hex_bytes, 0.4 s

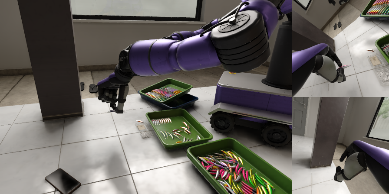R -128 333 1337, -54 81 -23, -82 -45 34, 14, tips 30 53 195, 30 111 198, 10 76 130, -17 70 115, -37 68 104. L -157 478 928, -11 98 -13, 56 -5 -83, 0, tips 29 -62 196, 32 -95 198, 12 -78 113, -17 -73 101, -38 -72 91. Camera 625, 1 39 92, 100 -2 0

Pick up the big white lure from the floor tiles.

800800800800800800EA1800800800800800800800800800800800800800800800AD245A7CA7ED801B80FFF800800800800800800800800800800800800800800800
